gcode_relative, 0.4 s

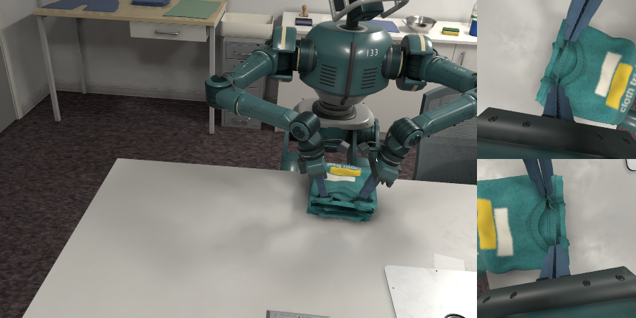R 489 -71 807, -1 33 -94, 100 4 1, 2. L 490 42 813, -3 -34 -94, -100 -3 4, 2. Base. Camera 1613 -212 1559, -86 -7 -51, -11 99 3

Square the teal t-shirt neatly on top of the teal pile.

T1 G91 G1 X6.2 Y1.0 Z1.4 A-0.1 B4.3 C0.0 S4.1
T2 G91 G1 X5.1 Y0.3 Z0.1 A-0.3 B3.2 C0.0 S3.1
